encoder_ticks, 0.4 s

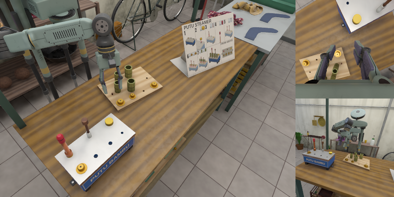R joints 71 108 -68 116 -81 98 76, 677 -92 213, 26 -15 -95, -47 -88 1, 54. Torso joints 619. Base. Camera 1125 -448 781, -39 54 -75, 76 65 7
2855,3282,1279,3363,1130,3158,2914,54,619,0,0,2048

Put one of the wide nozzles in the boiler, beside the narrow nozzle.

2828,3224,1222,3503,1078,3099,2963,54,619,0,0,2048
